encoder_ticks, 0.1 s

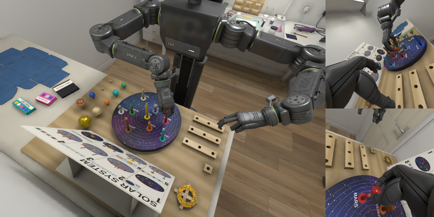R joints 84 19 -89 107 58 -65 48, 466 89 957, 0 -1 -100, 69 72 0, 17, tips 13 25 105, 17 56 106, 4 55 106, -8 34 55, -18 33 50. L joints 87 88 -90 102 139 -56 -67, 456 337 1010, 14 -29 -95, -42 85 -33, 74, tips 13 4 104, 20 -82 105, 5 -83 105, -9 -34 56, -18 -33 49. Torso joints 702. Base. Camera 847 221 1488, -57 -23 -79, -45 89 6
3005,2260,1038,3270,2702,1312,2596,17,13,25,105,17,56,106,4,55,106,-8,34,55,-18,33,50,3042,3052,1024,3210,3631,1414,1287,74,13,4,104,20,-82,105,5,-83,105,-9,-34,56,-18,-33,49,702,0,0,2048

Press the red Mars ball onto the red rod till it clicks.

2999,2262,1035,3271,2694,1317,2599,2,13,33,103,17,53,105,4,49,104,-8,34,56,-18,32,51,3042,3052,1024,3210,3632,1414,1286,74,13,4,104,20,-83,106,5,-84,105,-9,-34,55,-18,-33,49,702,0,0,2048
